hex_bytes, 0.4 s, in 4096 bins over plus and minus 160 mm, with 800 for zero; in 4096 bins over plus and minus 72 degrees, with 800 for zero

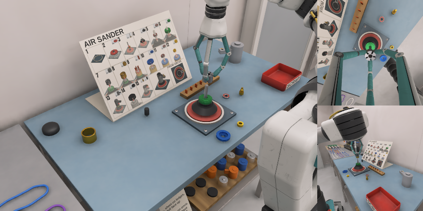R 161 530 840, -1 100 0, 65 0 -76, 31, tips 0 -21 199, 19 11 199, -20 11 199. Base. Camera 705, -1 62 79, 100 1 0

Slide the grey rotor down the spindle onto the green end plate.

7FE806833800800800E85800800800800800800800800800800800800
